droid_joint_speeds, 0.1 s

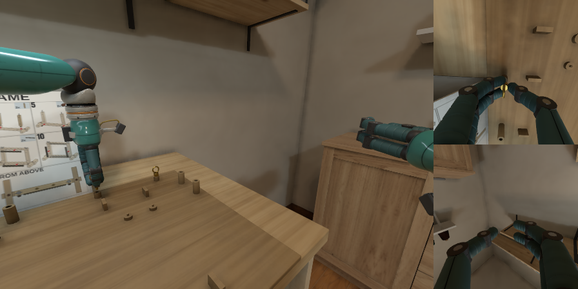R joints 92 74 -123 129 -37 -90 43, 527 -289 202, 100 -3 8, 3 100 0, 25, tips 0 -22 146, 12 21 147, -12 21 146. L joints 79 43 -52 48 72 -90 57, 624 295 60, 0 0 -100, -78 -63 0, 3, tips 0 11 145, 12 -8 146, -12 -10 147. Torso joints 466. Base. Head 0 15. Camera 201 0 264, 96 0 -27, 0 -100 0

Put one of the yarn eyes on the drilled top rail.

[-0.01, -0.01, 0.00, -0.01, 0.00, 0.00, 0.01, 0.80, 0.000, 0.000, 0.000, 0.000, 0.000, 0.000, 0.000, 0.000, 0.000, 0.25, 0.17, -0.20, 0.15, 0.28, -0.16, 0.11, 1.00, 0.000, 0.000, 0.000, 0.000, 0.000, 0.000, 0.000, 0.000, 0.000, 0.003, 0.000, 0.000, 0.00, 0.00, 0.00]
